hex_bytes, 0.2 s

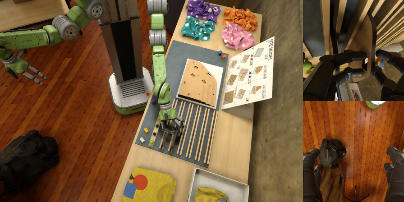R -627 807 516, 0 100 0, 96 0 -27, 126, tips 18 -74 147, 18 74 147, -18 74 147, -18 -74 147. L 125 956 261, 25 66 -70, 94 -35 1, 17, tips 18 47 135, 18 14 126, -18 13 126, -18 32 147. Base. Camera 1028, 1 90 43, 100 -1 0

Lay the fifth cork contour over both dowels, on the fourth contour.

800800800800800800000800800800800800800800800800800800800800800800800800800F4880075783C80080080080080080080077D7F9800800800
